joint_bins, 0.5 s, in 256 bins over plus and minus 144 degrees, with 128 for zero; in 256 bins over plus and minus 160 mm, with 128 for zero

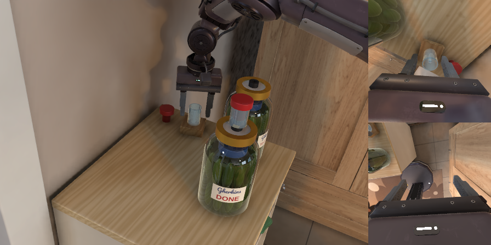R joints -12 138 45 123 -78 50 154, 392 -221 334, 1 -2 -100, 0 -100 2, 110. L joints 108 10 -127 79 -59 22 -79, 567 69 61, 0 0 -100, 85 52 0, 56. Torso joints 651. Base. Camera 194 825 609, 39 -72 -57, -85 -52 8

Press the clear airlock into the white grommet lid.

128 128 128 128 128 128 128 255 127 128 129 127 126 127 127 24 129 128 128 128
